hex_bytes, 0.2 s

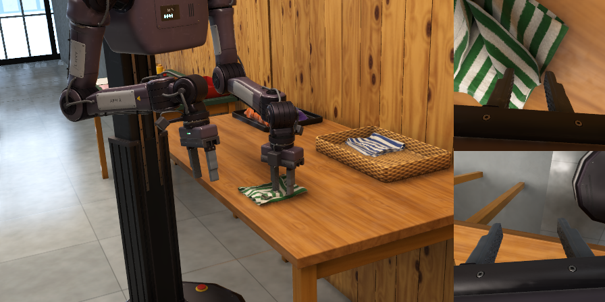R -81 451 1241, 10 98 -14, -55 17 82, 70. L 119 558 1390, -1 100 1, 75 2 -67, 38. Base. Camera 588, -2 30 95, 100 6 0

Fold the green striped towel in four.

8008008008008008005DE8087F980B8937FE804B59800800800
